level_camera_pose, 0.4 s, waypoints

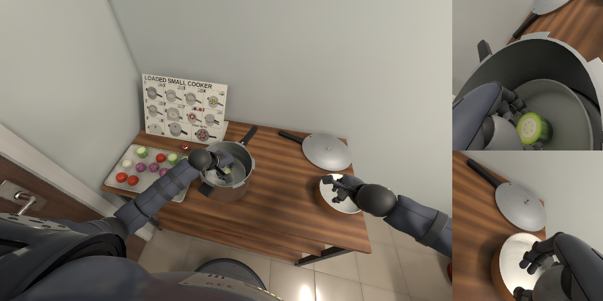R 386 596 257, 0 100 0, 51 0 86, 26, tips 15 27 125, 24 68 125, 7 67 126, -10 40 66, -21 39 59. L -2 655 384, 0 100 0, -65 0 -76, 25, tips 15 -19 124, 15 -74 125, 6 -45 63, -10 -43 56, -22 -42 51. Base. Camera 727, 0 80 61, 100 0 0
R597649314500600500551500586026t500500500i500500500m500500500r500500500l500500500 L500664346500600500435500424025t500500500i500500500m500500500r500500500l500500500 B500500500

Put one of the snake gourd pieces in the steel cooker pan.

Rr500500499 L499667346500600500435500424024r500501500
